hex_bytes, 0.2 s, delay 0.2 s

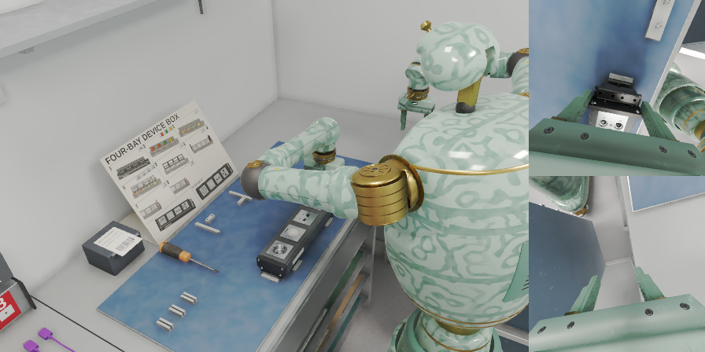R 455 785 1385, 1 100 0, -85 0 53, 61. L 119 835 1119, 0 100 -1, 85 0 -52, 85. Base. Camera 904, -4 56 83, 100 8 0

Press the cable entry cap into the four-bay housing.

8008008008008008007238047FB87E800800800516800800800
